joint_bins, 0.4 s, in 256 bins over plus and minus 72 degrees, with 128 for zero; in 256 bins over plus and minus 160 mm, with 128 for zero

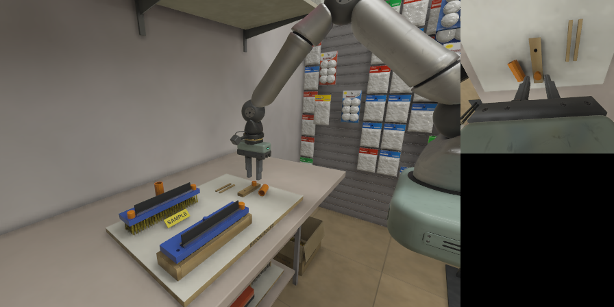R joints -10 39 5 105 -5 36 -73, 535 117 66, 0 0 -100, 100 1 -1, 30. Torso joints 473. Camera 113 712 358, 64 -72 -28, -75 -66 -4

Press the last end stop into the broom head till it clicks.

128 129 128 128 128 127 128 69 128
